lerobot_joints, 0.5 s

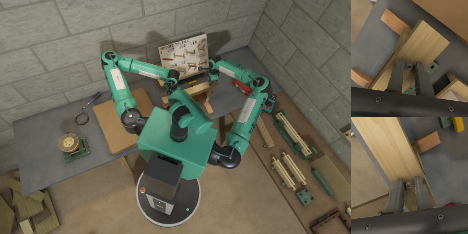R joints 107 9 -123 76 115 -66 114, 665 -25 273, 0 -1 -100, 85 52 -1, 18. L joints 96 48 -103 127 -92 80 -118, 447 179 273, 0 0 -100, 29 96 -1, 18. Torso joints 721. Base. Camera -337 -91 1527, 45 13 -88, 37 -93 5
{"right_j1.pos": 106.8, "right_j2.pos": 9.2, "right_j3.pos": -123.5, "right_j4.pos": 75.6, "right_j5.pos": 115.5, "right_j6.pos": -66.5, "right_j7.pos": 114.4, "right_grip.pos": 16, "left_j1.pos": 95.6, "left_j2.pos": 47.7, "left_j3.pos": -103.0, "left_j4.pos": 126.8, "left_j5.pos": -92.2, "left_j6.pos": 80.4, "left_j7.pos": -118.1, "left_grip.pos": 16, "t1.pos": 720.5, "forward.pos": 0.0, "left.pos": 0.0, "turn_left.pos": 0.0}

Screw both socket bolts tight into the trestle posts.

{"right_j1.pos": 103.1, "right_j2.pos": 11.6, "right_j3.pos": -117.0, "right_j4.pos": 75.9, "right_j5.pos": 109.2, "right_j6.pos": -70.3, "right_j7.pos": 49.2, "right_grip.pos": 16, "left_j1.pos": 94.9, "left_j2.pos": 47.9, "left_j3.pos": -102.2, "left_j4.pos": 126.9, "left_j5.pos": -92.5, "left_j6.pos": 80.8, "left_j7.pos": -51.1, "left_grip.pos": 16, "t1.pos": 720.7, "forward.pos": 0.1, "left.pos": -0.2, "turn_left.pos": 0.0}
